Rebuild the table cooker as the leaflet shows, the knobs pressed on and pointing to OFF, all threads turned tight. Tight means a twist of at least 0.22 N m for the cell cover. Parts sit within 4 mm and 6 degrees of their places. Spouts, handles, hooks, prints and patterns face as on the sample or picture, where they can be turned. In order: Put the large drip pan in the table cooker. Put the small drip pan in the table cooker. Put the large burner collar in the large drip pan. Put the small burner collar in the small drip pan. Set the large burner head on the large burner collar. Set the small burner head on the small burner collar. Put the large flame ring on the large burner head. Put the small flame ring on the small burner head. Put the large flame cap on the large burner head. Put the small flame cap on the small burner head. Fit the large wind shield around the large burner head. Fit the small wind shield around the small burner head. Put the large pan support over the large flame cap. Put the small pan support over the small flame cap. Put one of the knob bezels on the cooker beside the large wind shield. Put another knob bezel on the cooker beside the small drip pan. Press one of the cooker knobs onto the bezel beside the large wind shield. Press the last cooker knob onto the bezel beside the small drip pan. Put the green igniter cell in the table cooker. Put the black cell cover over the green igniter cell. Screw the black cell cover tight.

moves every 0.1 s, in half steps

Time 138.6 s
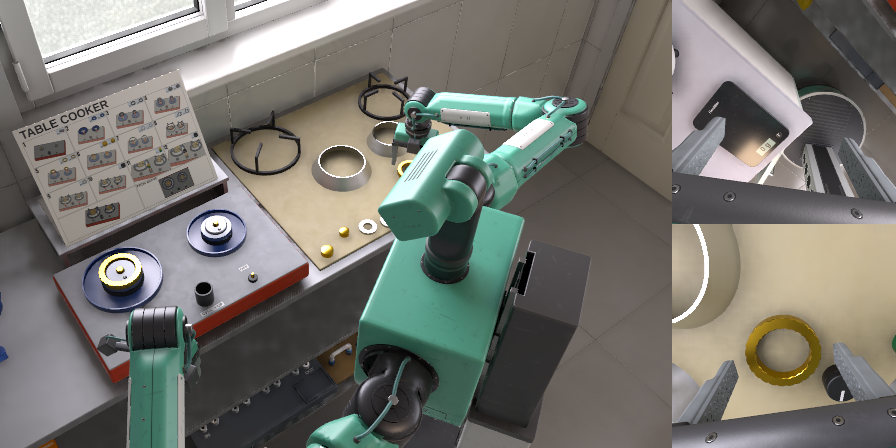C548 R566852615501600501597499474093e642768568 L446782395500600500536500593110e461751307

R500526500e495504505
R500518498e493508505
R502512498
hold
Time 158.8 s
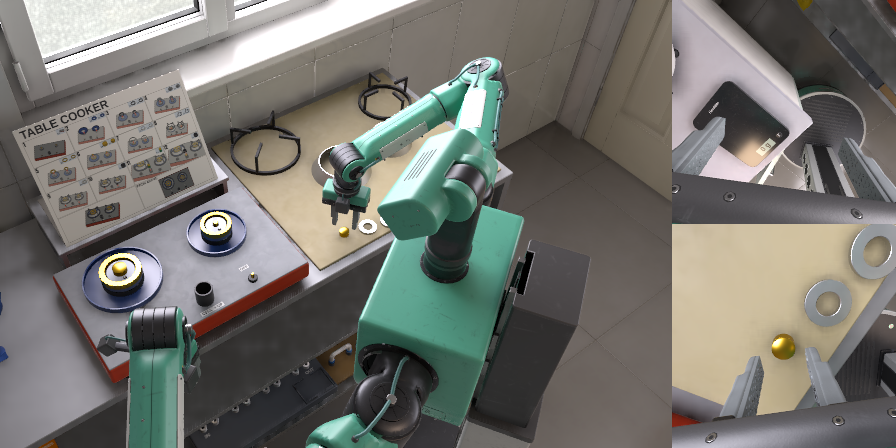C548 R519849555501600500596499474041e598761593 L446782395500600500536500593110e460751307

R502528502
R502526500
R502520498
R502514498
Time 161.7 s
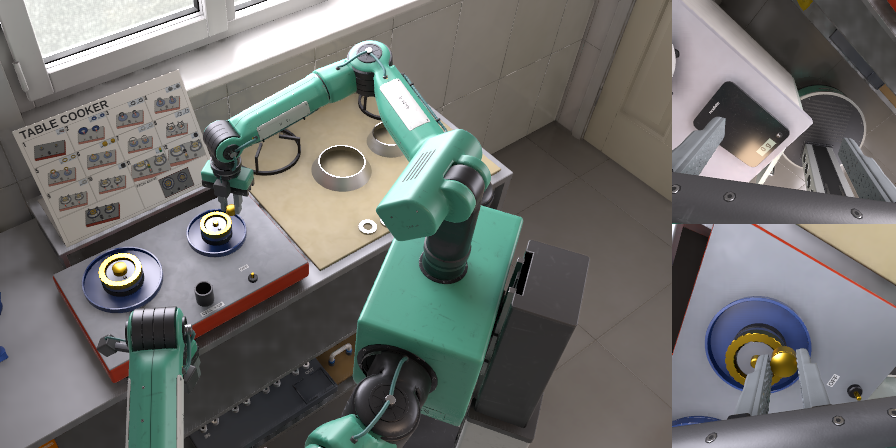C548 R447823541501600500596499474024e530747586 L445782395500600500536500593110e460751307

R437518487
R463522493
R484518498
R496510501
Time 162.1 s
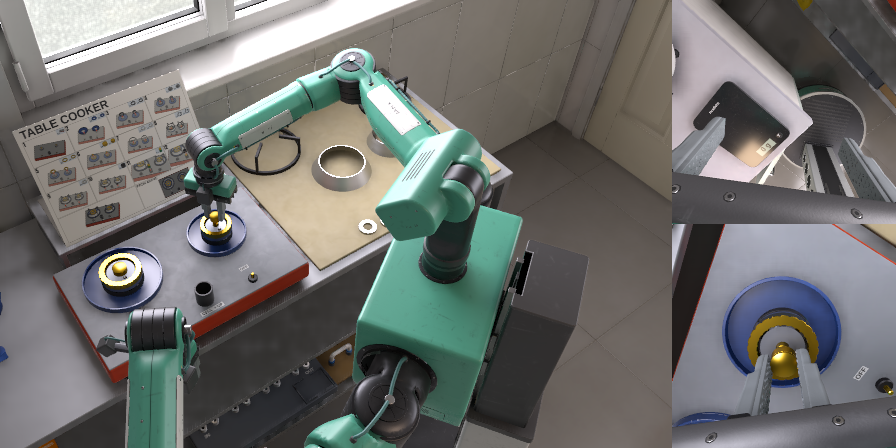C548 R440828539500600500596500474024e522750581 L445782395501600500536500593110e461751307

hold
R502498500
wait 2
R502502502
R502506502
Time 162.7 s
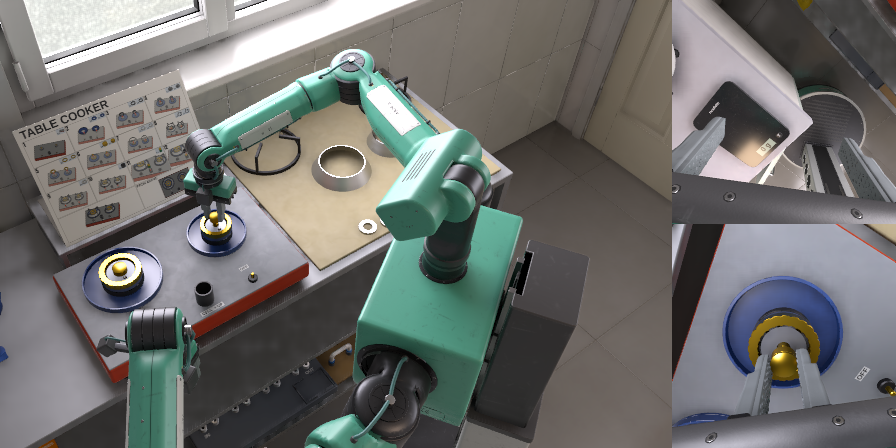C548 R439828539500600500596500474024e521750581 L446782395501600500536500593110e461751307

R502510500498500500500
R502510500
R502510500
R502510500
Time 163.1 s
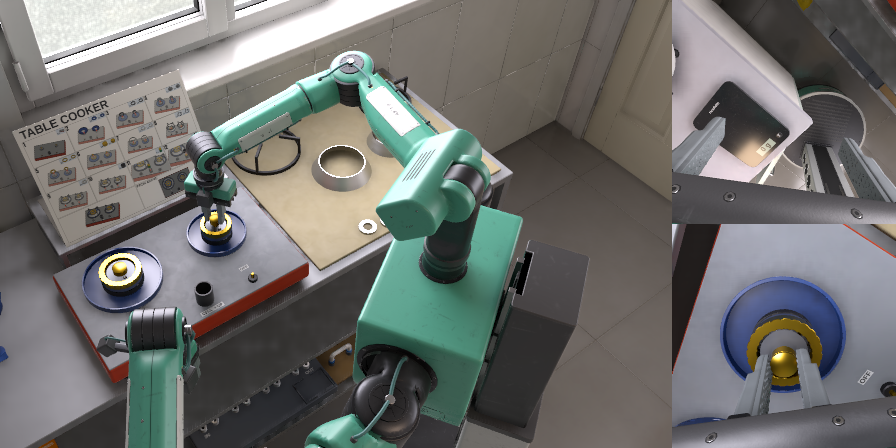C548 R439830539500600499596500474024e521751581 L446782395501600500536500593110e461751307

R502510500
R502508500500500500513
R502504500
hold
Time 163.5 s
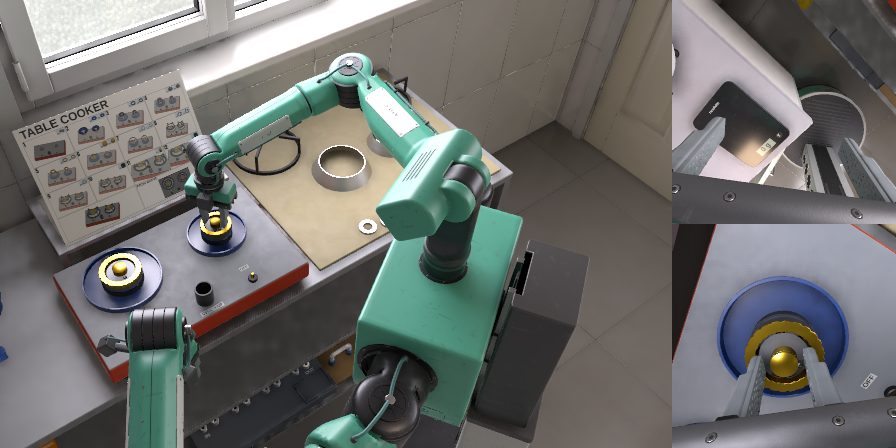C548 R439833539500600499596500474037e521752581 L446782395501600500536500593110e461751307

hold
R505482503
R509464507
R516454516500500502500
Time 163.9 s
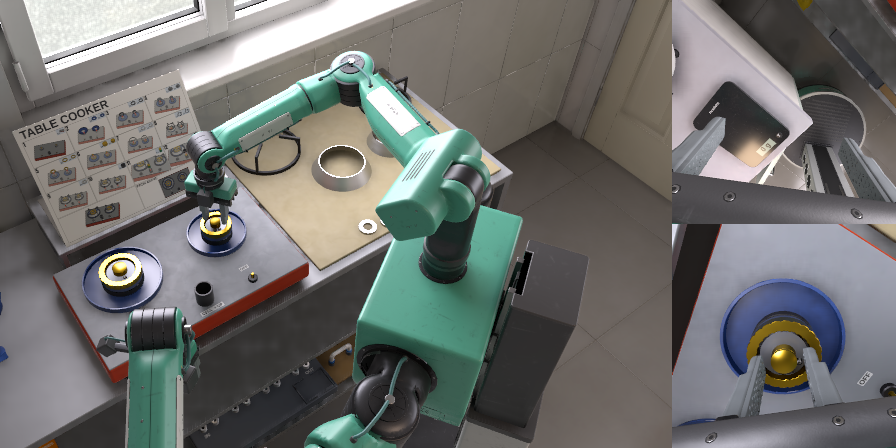C548 R440829540500600499596500474037e522751582 L445782395501600500536500593110e461751307

R526454529501500504500
R543468548503500508500
R558488564503500510486e580494537
R565506573504500512500e590504537
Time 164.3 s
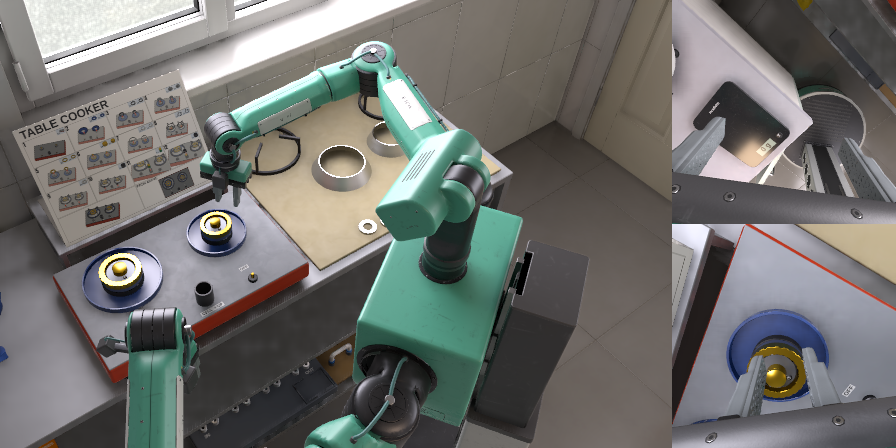C548 R448822550495600501596505474025e536748588 L445782395501600500536500593110e461751307

R565514575504500514500e598510534
R567520575504500514500
R567520575504500512500
R565522575504500512500
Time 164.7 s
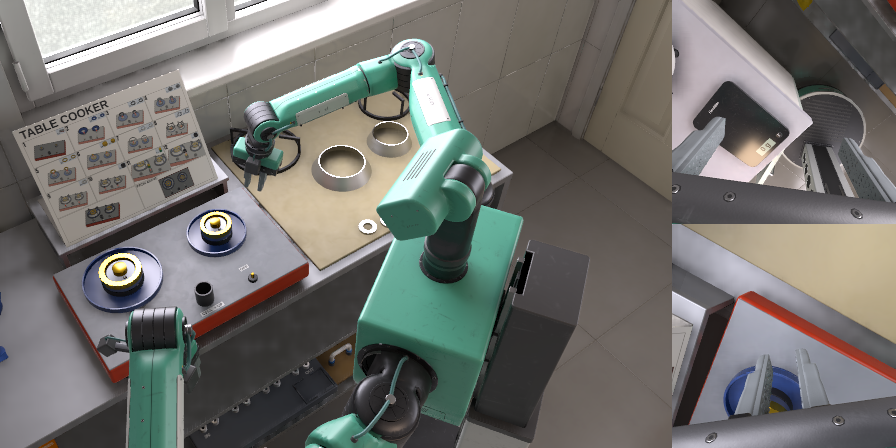C548 R461826565486599503595515474023e558752595 L446782395501600500536500593110e461751307

R565522575504500514500
R565520575504500514500
R567520575504500514500
R565522573504500512500
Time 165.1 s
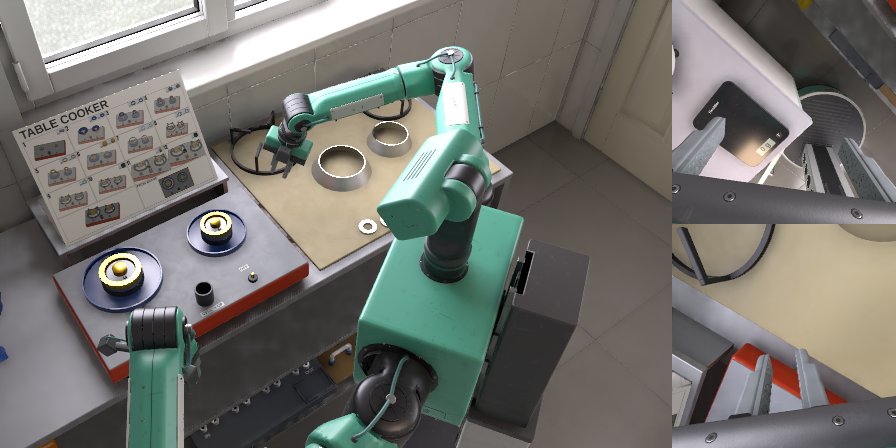C548 R477831584474596507593526475023e582757596 L446781395501600500536500593110e461751307

R565522573504502512500
R565520575504502514500
R565520575504500514500
R565520575506500513500
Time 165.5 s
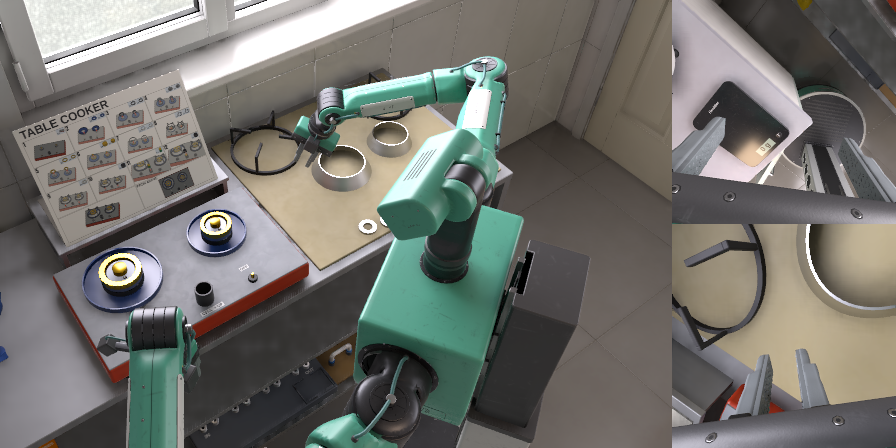C548 R491836601465593509590536475023e601761592 L446781395501600500536500593110e460751307

R563520574506500513500
R556518565504500514500
R546516552504500514500e544508480
R531510534503500510500e530510484
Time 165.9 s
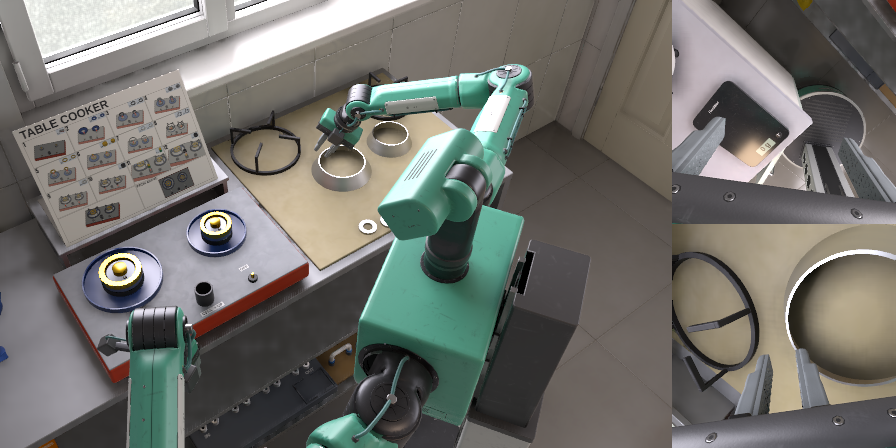C548 R503841616456589512586546477023e614762588 L446782395500600500536500593110e460752307

R517504520503500508500
R507500507
hold
hold
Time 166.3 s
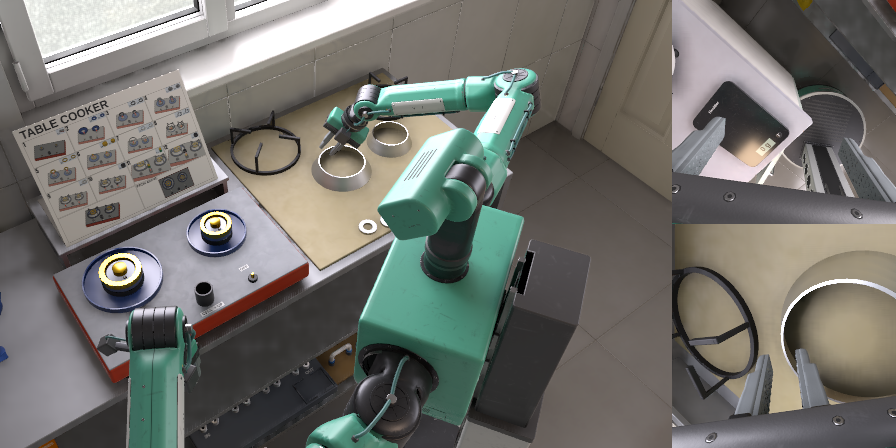C548 R506841618453587513584549478023e617763586 L446782395501600500536500593110e460751307

hold
R502498500
R498504500
R492514501
R486522502
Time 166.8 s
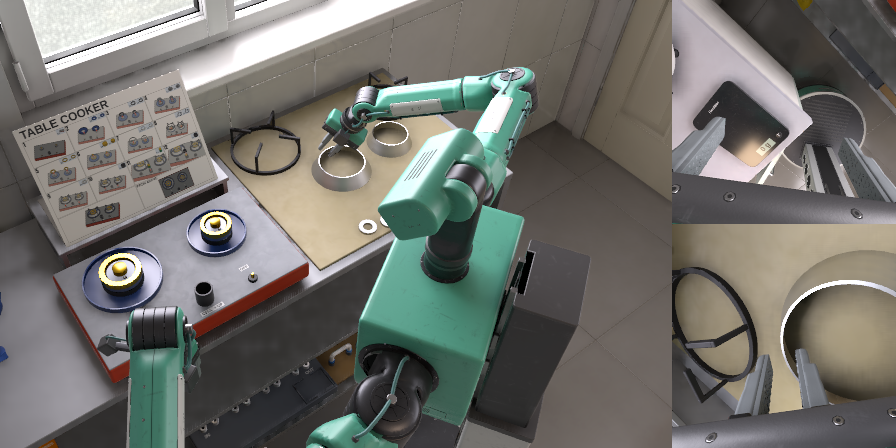C548 R504844619453587513584549478023e615763587 L446781395500600500536500593110e460751307

R486524502
R488522502
R490518501
R492514501
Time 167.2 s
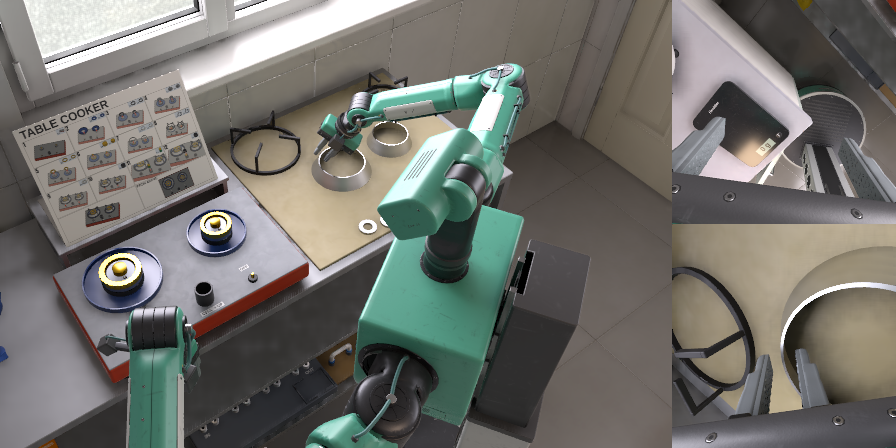C548 R502849620453587513584549478023e610762589 L446782395500600500536500593110e460751307

R494510499
R496504499
R500500500
hold
hold
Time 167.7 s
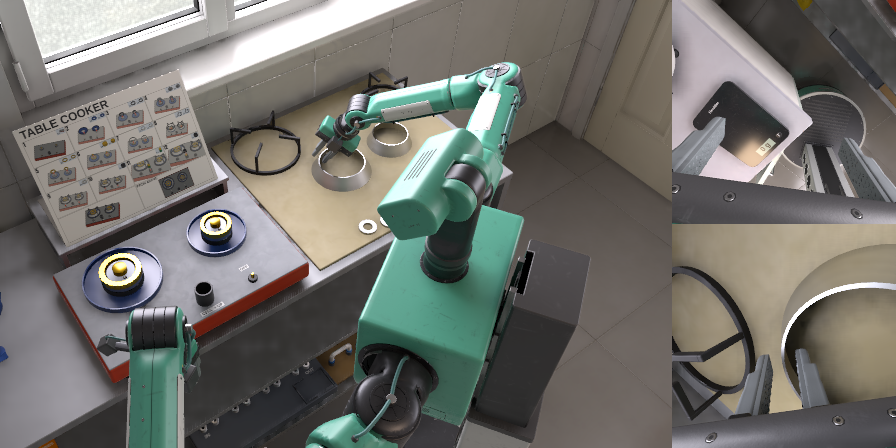C548 R501850620453587513584549478023e608762590 L446782395500600500536500593110e460751307

R502498498500500500477
hold
hold
hold
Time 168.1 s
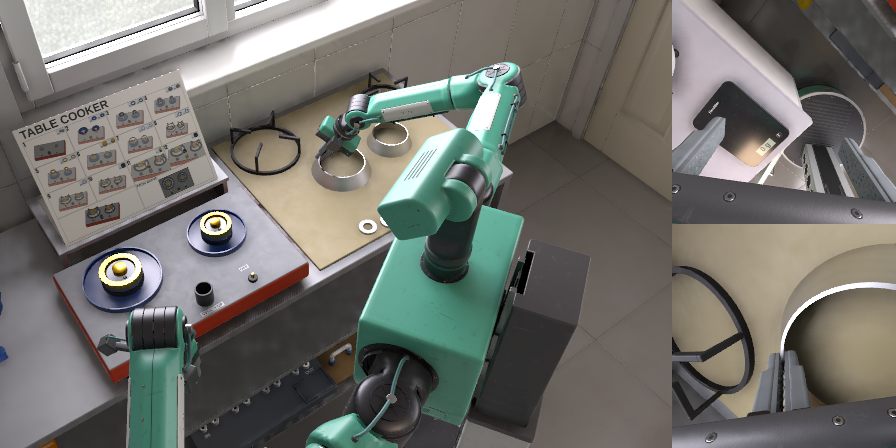C548 R501850620453587513584549478003e608762590 L446781395500600500536500593110e460751307

hold
hold
R499480494
R492460485
R477446469
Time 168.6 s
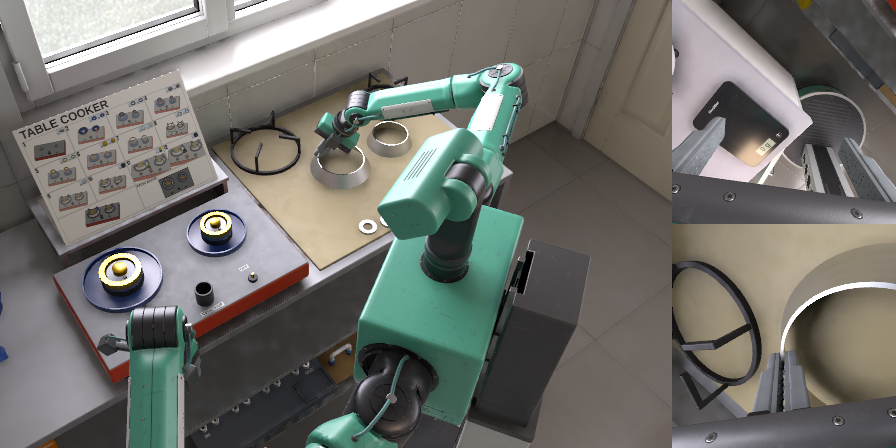C548 R499845618453587513584549478003e610762590 L446781395500600500536500593110e460751307

R462442449
R448446433
R438456422
R438462418
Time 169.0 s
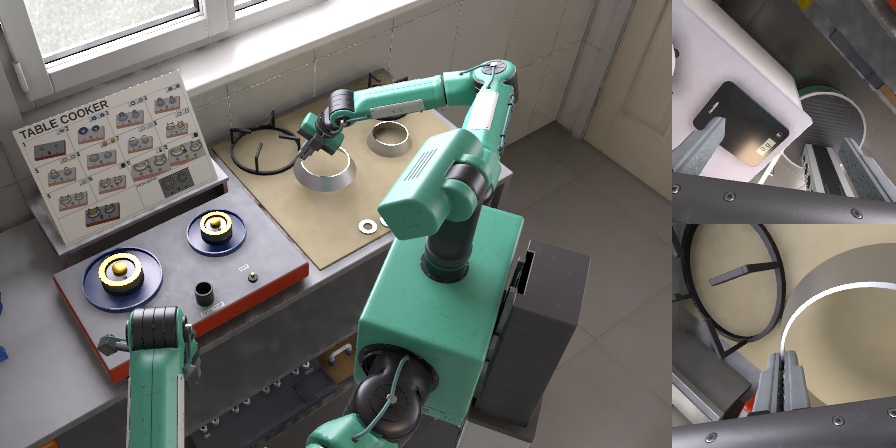C548 R487835603453587513584549478003e605761591 L446782395500600500536500593110e460751307

R438462418
R438460418500500500500
R438460418e425482515 Le500500500
R440462418e423478513
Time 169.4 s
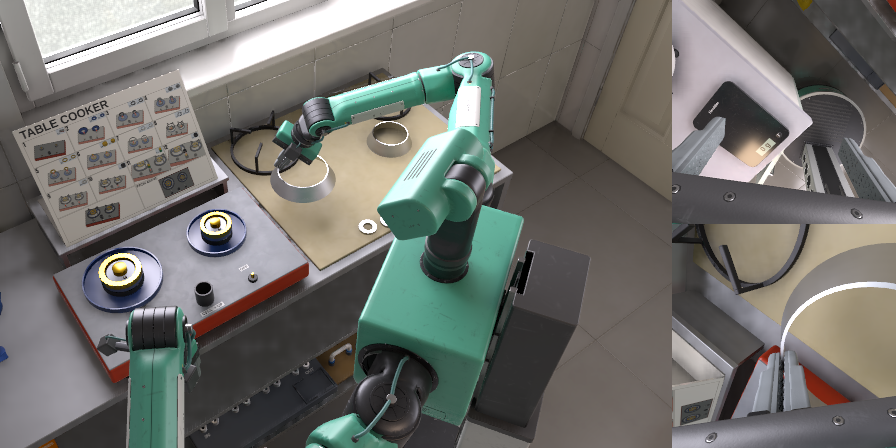C548 R473827585453587513584549477003e591759595 L446782395500600500536500593110e460751307

R440460418e419478510
R438460418
R436462418
R432464423
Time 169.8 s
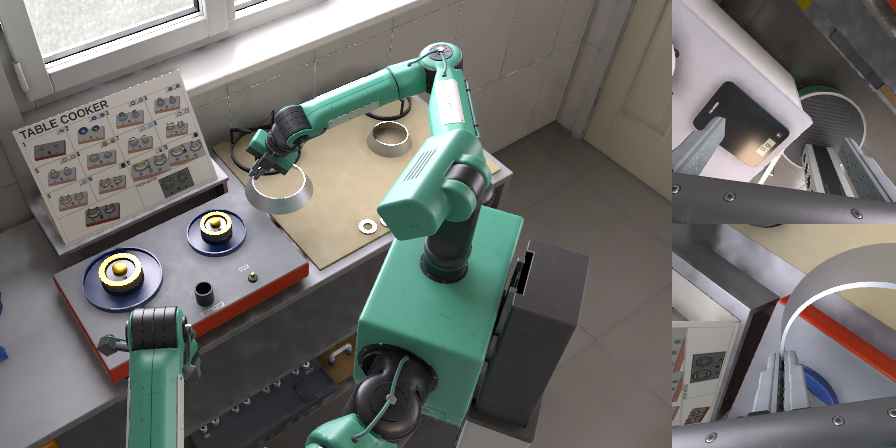C548 R459819567453587513584549477003e572754596 L446782395500600500536500593110e460751307

R427466428
R419474431e388472482
R416484435
R414490436
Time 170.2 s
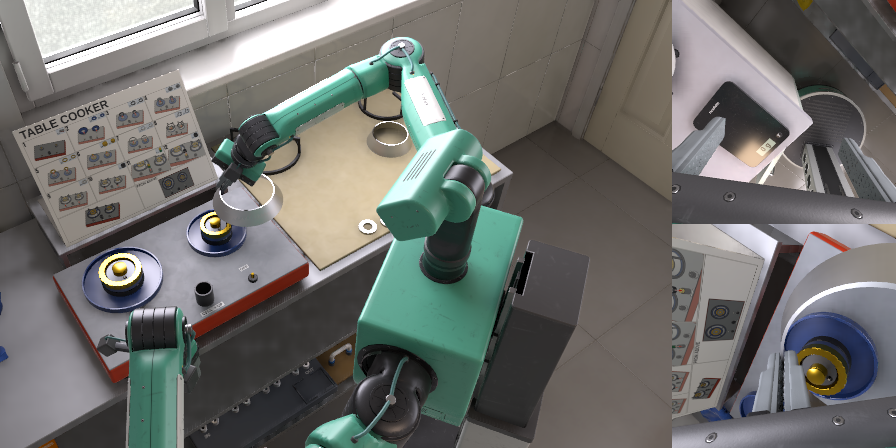C548 R440815552453587513584549477003e549749593 L445782395500600500536500593110e461751307

R416494433
R416496433
R416496435
R416498435e401492444
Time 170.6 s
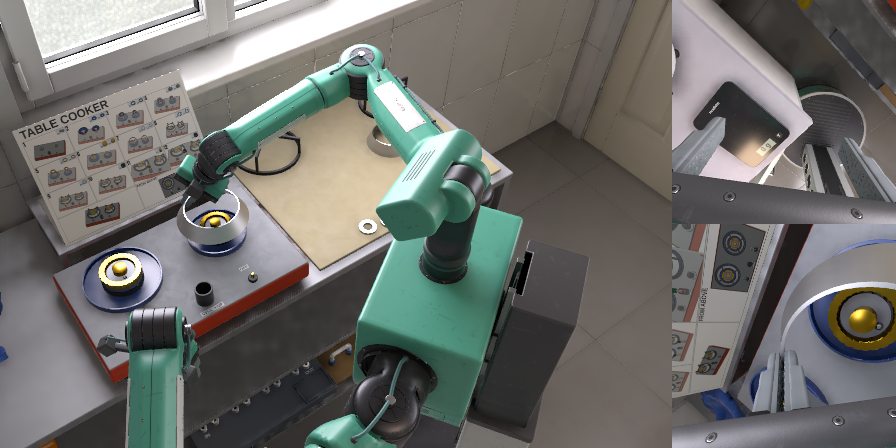C548 R423815539453587513584548477003e526748584 L445782395500600500536500593110e461751307

R414496436e406492439
R414496436
R416498437
R414496436
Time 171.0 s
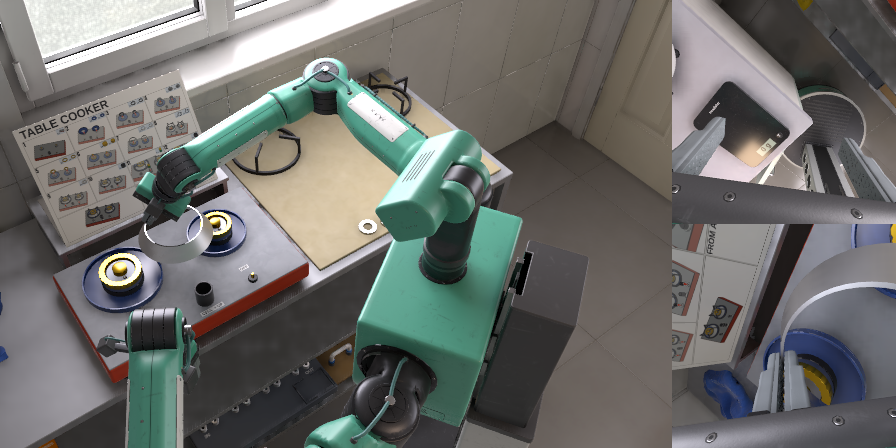C548 R401815522453588513584548477003e506748569 L445782395500600500536500593110e461751307

R414496438
R413496442
R412500448
R422510461
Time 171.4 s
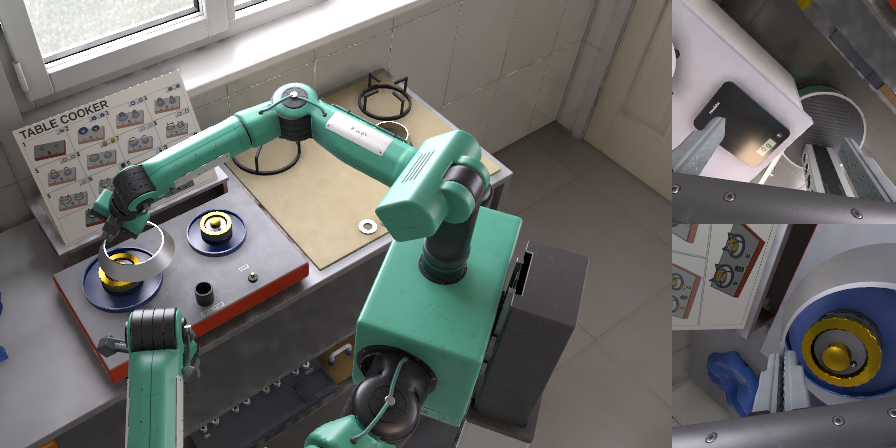C548 R382816509453588513585548477003e490751551 L445782395500600500536500593110e461751307

R437524473
R460544488
R479556497
R494546503
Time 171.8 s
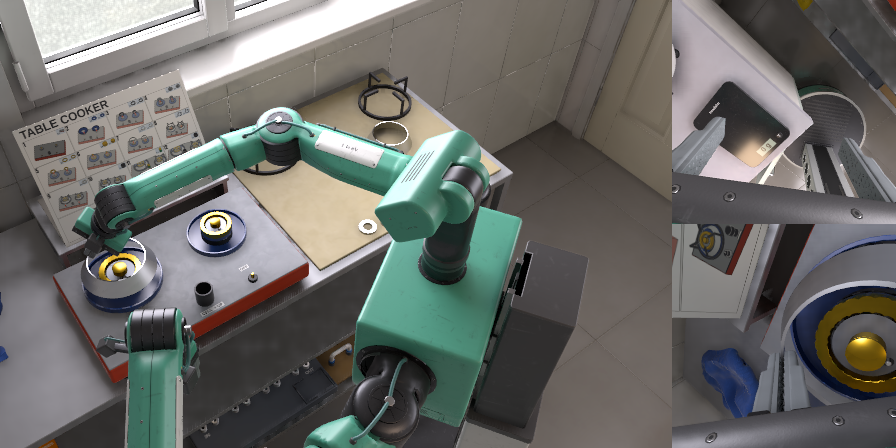C548 R373827506453587513584548477003e483758540 L445782395501600500536500593110e460751307

R502530502
R504512501
hold
hold
hold
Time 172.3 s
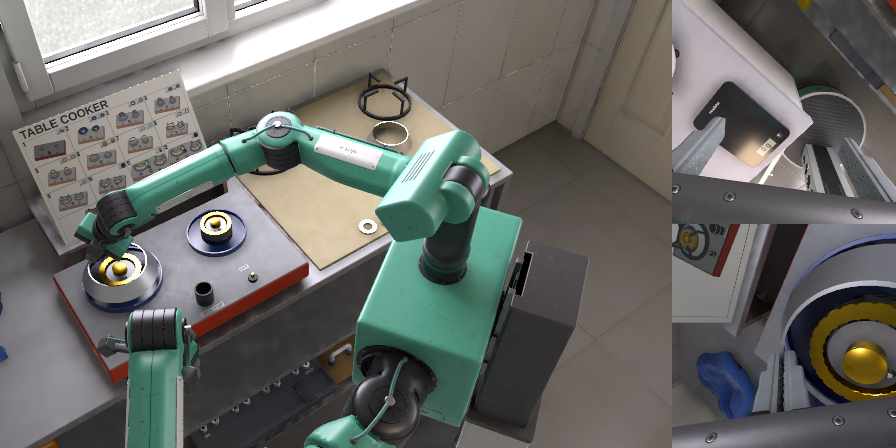C548 R373829506453587513584549477003e483761539 L445782395501600500536500593110e461751307

hold
hold
R505496503
R507496503
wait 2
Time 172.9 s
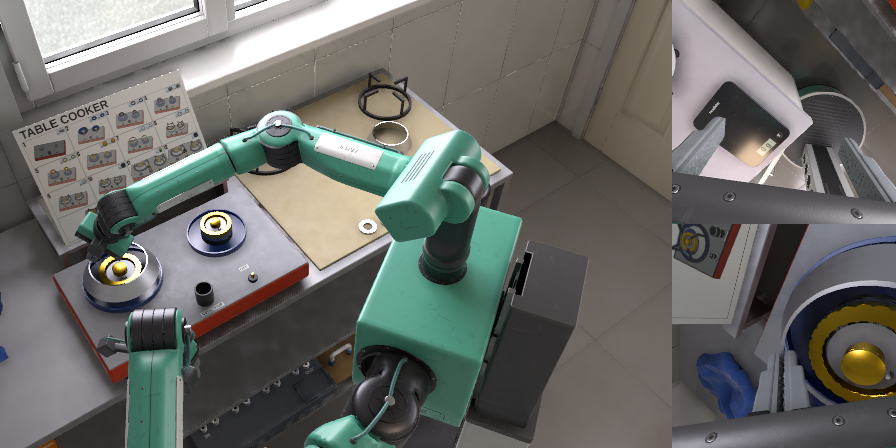C548 R374829506453587513584549477003e483761540 L445782395501600500536500593110e461751307

hold
R502500500502500500500
R504502497
R504510497502500498500
R504518499
